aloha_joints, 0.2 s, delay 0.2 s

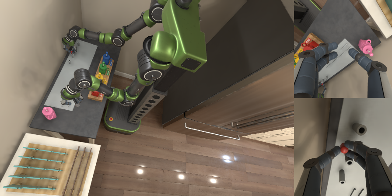R joints 1 26 54 16 -46 153, 664 -207 884, -6 -2 -100, -94 -33 6, 8, tips 0 -13 145, 12 12 147, -12 12 146. L joints 16 -1 138 -15 -99 -164, 419 349 1153, -1 0 -100, 77 64 0, 22, tips 0 21 145, 12 -19 146, -12 -19 147. Torso joints 788. Base. Camera 213 655 2012, -24 -46 -85, -94 -13 33
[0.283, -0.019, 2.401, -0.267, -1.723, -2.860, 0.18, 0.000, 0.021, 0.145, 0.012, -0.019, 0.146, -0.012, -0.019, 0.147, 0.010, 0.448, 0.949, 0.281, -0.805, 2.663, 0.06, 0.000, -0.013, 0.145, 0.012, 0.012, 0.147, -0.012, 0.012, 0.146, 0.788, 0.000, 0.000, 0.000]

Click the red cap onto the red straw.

[0.284, -0.019, 2.401, -0.266, -1.722, -2.860, 0.18, 0.000, 0.021, 0.145, 0.012, -0.020, 0.146, -0.012, -0.019, 0.147, -0.006, 0.390, 1.384, 0.226, -1.179, 2.766, 0.00, 0.000, -0.004, 0.142, 0.012, 0.005, 0.144, -0.012, 0.007, 0.144, 0.788, 0.000, 0.000, 0.000]
